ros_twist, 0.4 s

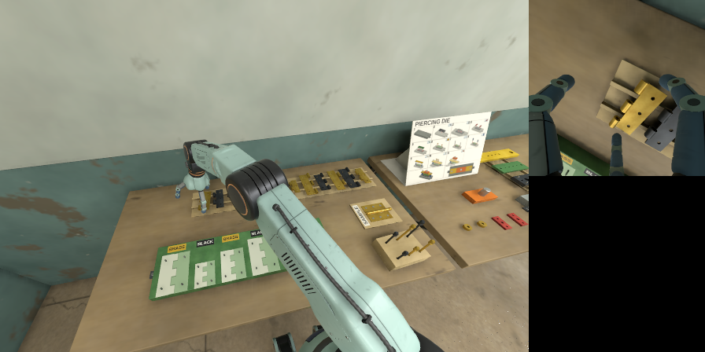R 598 379 893, 2 25 -97, -10 -96 -25, 131, tips 0 -74 147, 64 37 147, -64 37 147. Base. Head -12 46. Camera 51 194 1538, 68 -14 -72, -20 -98 0

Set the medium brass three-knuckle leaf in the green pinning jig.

twist: {linear: {x: 0.001, y: 0.001, z: -0.030}, angular: {x: 0.00, y: 0.00, z: -0.01}}
gripper: {position: 0.106}
thumb: {thumb_x: 0.000, thumb_y: 0.035, thumb_z: -0.001}
index: {index_x: -0.023, index_y: -0.013, index_z: -0.001}
middle: {middle_x: 0.026, middle_y: -0.017, middle_z: 0.000}
cmd_vel: {linear: {x: 0.000, y: 0.000}, angular: {z: 0.000}}
head: {pan: 0.00, tilt: 0.00}
